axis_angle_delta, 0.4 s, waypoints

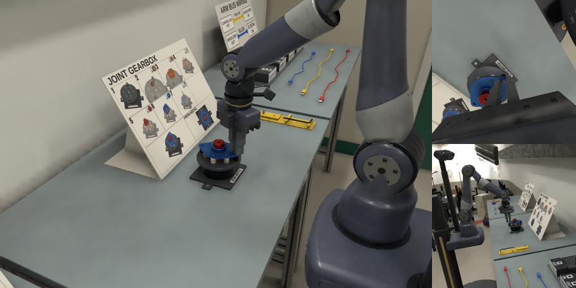R 405 -57 94, 1 0 -100, -90 43 -1, 14. Base. Camera 114 700 584, 36 -78 -51, -91 -42 0

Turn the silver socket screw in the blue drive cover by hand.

position: 0.0 0.0 0.1; rotation: 0.00 0.00 1.00 52.0
base: 0.0 0.0 0.0
